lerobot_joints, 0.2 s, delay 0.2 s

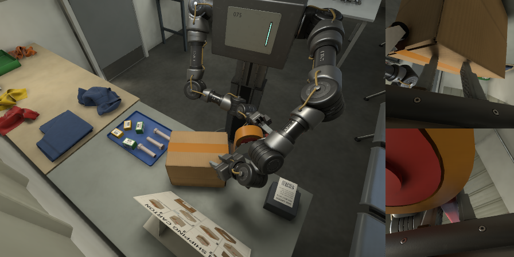R joints 32 -4 -92 87 45 -10 -42, 451 240 303, 65 72 23, -18 44 -88, 22. L joints 85 12 -125 51 -25 63 41, 594 60 219, -36 -69 -63, 89 -46 1, 38. Torso joints 884. Base. Camera 992 187 941, -55 -31 -78, -45 89 -4
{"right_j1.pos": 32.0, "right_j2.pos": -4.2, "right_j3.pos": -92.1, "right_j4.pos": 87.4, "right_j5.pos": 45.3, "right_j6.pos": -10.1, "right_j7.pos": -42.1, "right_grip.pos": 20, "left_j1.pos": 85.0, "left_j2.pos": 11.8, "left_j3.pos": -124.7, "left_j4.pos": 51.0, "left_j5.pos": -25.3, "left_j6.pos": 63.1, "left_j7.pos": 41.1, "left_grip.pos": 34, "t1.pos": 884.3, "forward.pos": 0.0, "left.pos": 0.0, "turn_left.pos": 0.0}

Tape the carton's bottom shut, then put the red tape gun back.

{"right_j1.pos": 31.6, "right_j2.pos": -1.8, "right_j3.pos": -90.4, "right_j4.pos": 88.7, "right_j5.pos": 45.3, "right_j6.pos": -7.8, "right_j7.pos": -38.4, "right_grip.pos": 0, "left_j1.pos": 84.3, "left_j2.pos": 11.2, "left_j3.pos": -125.2, "left_j4.pos": 50.2, "left_j5.pos": -25.3, "left_j6.pos": 62.4, "left_j7.pos": 41.0, "left_grip.pos": 34, "t1.pos": 883.7, "forward.pos": 0.0, "left.pos": 0.0, "turn_left.pos": 0.0}
